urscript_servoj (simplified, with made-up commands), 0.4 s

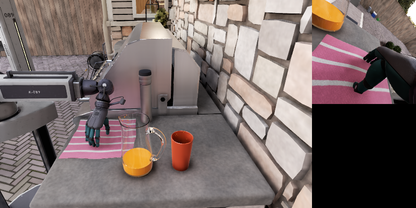R joints -49 87 8 -34 -102 111, 432 273 28, 0 0 -100, 42 -91 0, 78, tips 15 1 122, 21 94 122, 4 94 123, -13 95 119, -28 94 102. Torso joints 672. Camera 1094 -80 564, -60 65 -46, 74 68 -1
servoj([-0.8478, 1.5224, 0.008, -0.5953, -1.7720, 1.9408])
rq_move(41)
set_thumb([0.015, 0.001, 0.122])
set_index([0.021, 0.094, 0.122])
set_middle([0.004, 0.094, 0.123])
set_ring([-0.013, 0.095, 0.119])
set_little([-0.028, 0.094, 0.102])
set_torso([0.672])

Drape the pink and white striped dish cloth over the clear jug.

servoj([-0.8474, 1.5206, 0.008, -0.5950, -1.7720, 1.9386])
rq_move(42)
set_ring([-0.012, 0.095, 0.119])
set_little([-0.028, 0.094, 0.103])
